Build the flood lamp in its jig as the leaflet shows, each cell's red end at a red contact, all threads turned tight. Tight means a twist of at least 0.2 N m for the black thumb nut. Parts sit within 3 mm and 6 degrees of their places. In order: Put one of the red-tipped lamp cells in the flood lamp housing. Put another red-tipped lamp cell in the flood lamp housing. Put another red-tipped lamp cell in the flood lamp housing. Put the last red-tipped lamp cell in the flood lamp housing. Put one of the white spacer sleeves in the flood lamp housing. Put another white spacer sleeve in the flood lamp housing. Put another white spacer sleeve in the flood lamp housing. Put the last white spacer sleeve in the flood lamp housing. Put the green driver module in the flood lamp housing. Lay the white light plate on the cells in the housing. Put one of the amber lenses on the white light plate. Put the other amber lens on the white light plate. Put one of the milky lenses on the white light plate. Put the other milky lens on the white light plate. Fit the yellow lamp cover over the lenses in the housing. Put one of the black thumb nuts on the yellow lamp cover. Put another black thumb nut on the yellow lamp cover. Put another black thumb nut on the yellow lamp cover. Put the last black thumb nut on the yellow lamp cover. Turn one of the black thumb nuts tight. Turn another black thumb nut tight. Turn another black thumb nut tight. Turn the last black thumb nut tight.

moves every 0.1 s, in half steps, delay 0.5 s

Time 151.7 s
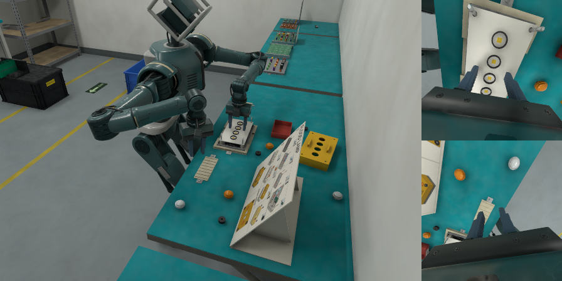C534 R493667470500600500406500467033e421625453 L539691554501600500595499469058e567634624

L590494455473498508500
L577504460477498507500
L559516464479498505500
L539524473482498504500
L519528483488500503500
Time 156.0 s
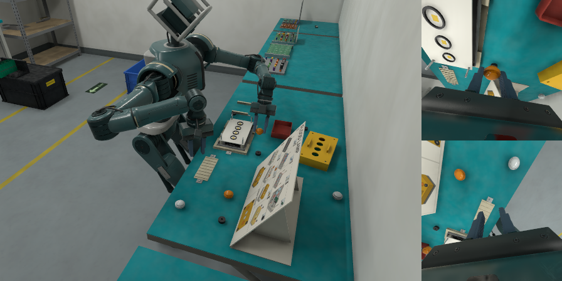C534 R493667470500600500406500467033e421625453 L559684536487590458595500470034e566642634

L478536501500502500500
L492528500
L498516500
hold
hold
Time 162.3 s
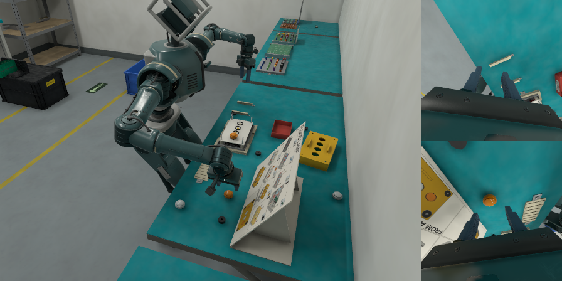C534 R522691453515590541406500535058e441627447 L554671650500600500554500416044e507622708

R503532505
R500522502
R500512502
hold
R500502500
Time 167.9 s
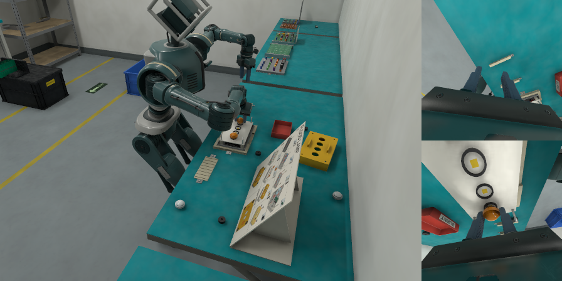C534 R542692571514590542405500532034e514631476 L554670650500600500554500416044e507623708

R500502500500500500510
hold
hold
hold
R500498500
R500488500
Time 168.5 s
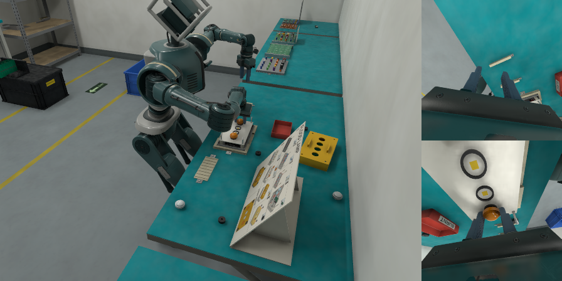C534 R543693571514590542405500532036e514631476 L554670650500600500554500416044e507623708

R500474498500500500514
R497462497
R495458489
R484464467e477470472
R471472443
R458482415
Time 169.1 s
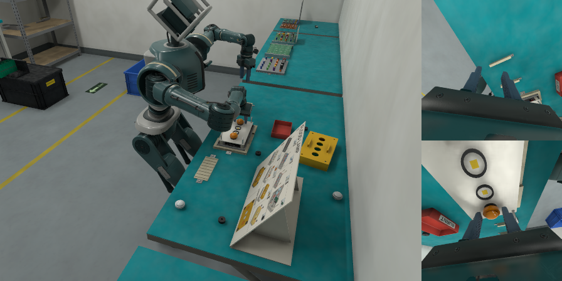C534 R543692571514590542405500532045e514631476 L554670650500600500554500416044e507623708

R448490397
R444496388498502500500
R441500384
R440502382e350498438
R441504384e344500456
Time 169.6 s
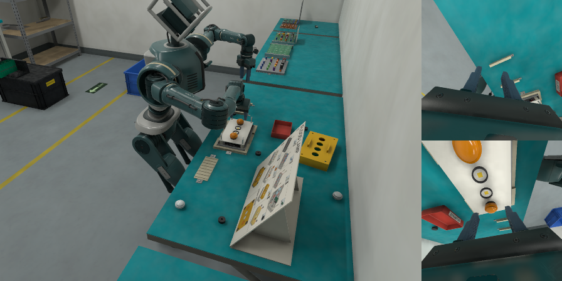C534 R538683562514590542405500532058e509625470 L554671650500600500554500416044e507623708

R443504384e340502473
R440506382e338504492
R440504382
R441504384
R440504382
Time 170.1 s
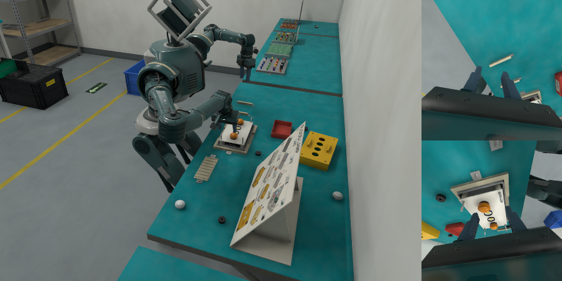C534 R523681532515590541406500533058e475624449 L554670650500600500554500416044e507623708

R440504382
R440504382500502502500e411504543
R441504384e431508538
R442504382e446506531
R442506382e463502525
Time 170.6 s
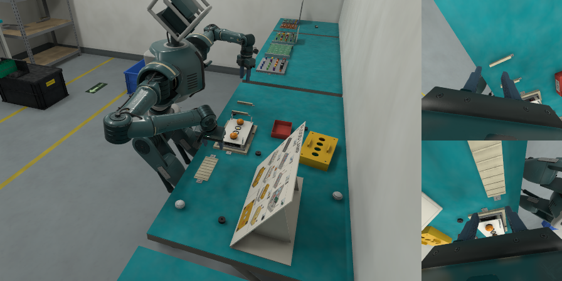C534 R507682501515590541406501534058e433625449 L554670650500600500554500416044e507623708

R440508382e473504518
R443512386
R448518397
R455522412
R469526437498502500500
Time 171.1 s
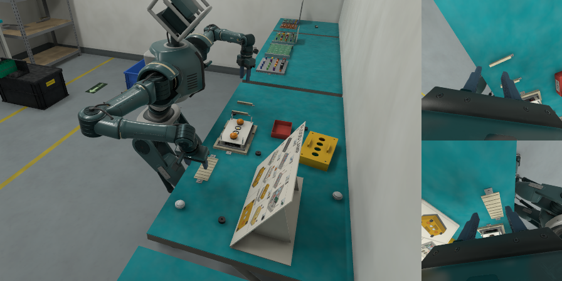C534 R492683470515590541406500534058e410626459 L554670650500600500554500416044e507623708

R481528461
R492522481
R498514492
hold
hold
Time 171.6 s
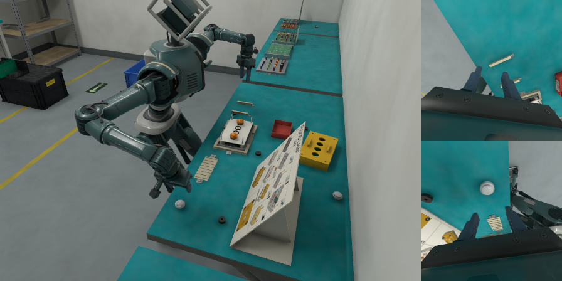C534 R478687444515590541406500535058e407626461 L554670650500600500554500416044e507623708

hold
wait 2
R502512502
R505524503
R505538505
R506544507e511506493
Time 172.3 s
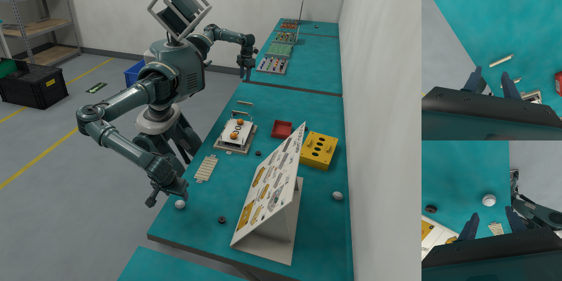C534 R477691441515590541406500535058e408626461 L554670650500600500554500416044e507623708

R505542505e511508493
R503534503
R501522504
R500512502
R500506502500498500500
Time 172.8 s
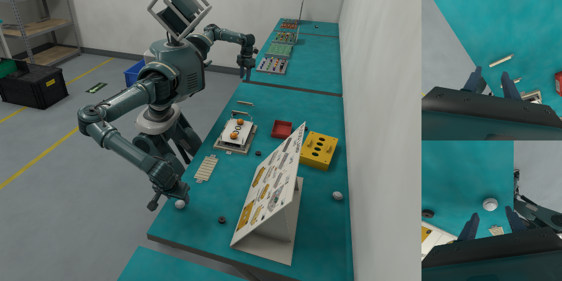C534 R477697442515590541406500535058e409625460 L554670650500600500554500416044e507623708

R500502500
hold
R500498500500500500460
R500500500500500500460
R500500500500500500460
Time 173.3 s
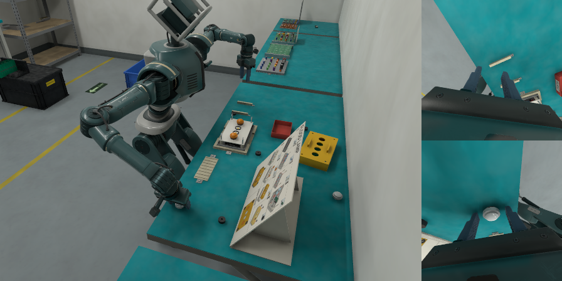C534 R478704442515590541406500535058e411626459 L554670650500600500554500416044e507623708

R500500500500500500460
R500500500500500500464
hold
hold
hold
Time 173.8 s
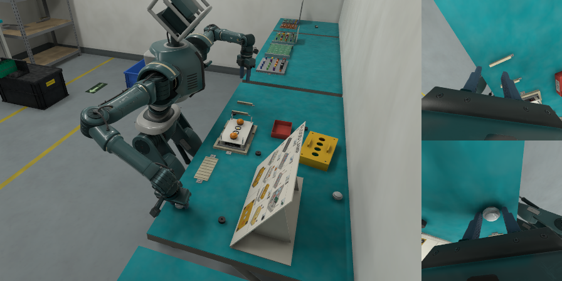C534 R478704443515590541406500534040e411626458 L554670650500600500554500416044e507623708

R500488500
R500472500
R503454505
R509438514
R523430540
R536428568e488504509
R547434590e500504500
